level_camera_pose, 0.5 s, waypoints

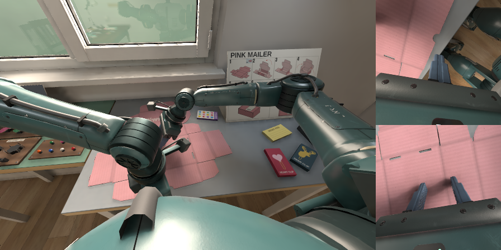R -117 413 328, -53 83 -14, -26 0 96, 51. L -76 369 126, 0 100 1, 43 1 -90, 0. Base. Head -15 45. Camera 431, 0 70 71, 100 0 0
R471603332447583486474500596051 L481592281500600501543501410000 B500500500 E500500

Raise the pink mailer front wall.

R471606332448584487474499597050 L480598282503600492542491410000
